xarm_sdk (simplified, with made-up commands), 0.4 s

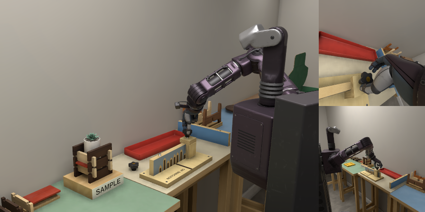R 512 -63 131, 1 0 -100, 92 -40 0, 44, tips 17 10 105, 20 66 105, 5 66 105, -8 34 55, -18 33 50. Base. Camera -636 802 641, 81 -51 -28, -53 -85 1
arm.set_servo_cartesian([512.1, -62.9, 130.8, 179.7, -0.2, 66.5])
arm.set_gripper_position(462)
arm.move_thumb(17.1, 9.7, 104.8)
arm.move_index(19.9, 66.0, 105.3)
arm.move_middle(5.4, 66.2, 105.3)
arm.move_ring(-7.9, 33.5, 54.9)
arm.move_little(-17.9, 32.9, 50.0)
base.move(0.0, 0.0, 0.0)

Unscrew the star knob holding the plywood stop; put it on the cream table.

arm.set_servo_cartesian([511.9, -64.3, 130.4, 180.1, 0.1, 66.5])
arm.set_gripper_position(447)
arm.move_thumb(9.4, 10.7, 104.7)
arm.move_index(19.9, 65.9, 105.3)
arm.move_middle(5.5, 66.1, 105.4)
arm.move_ring(-7.9, 33.6, 54.5)
arm.move_little(-17.8, 33.0, 50.0)
base.move(0.1, -0.1, 0.0)
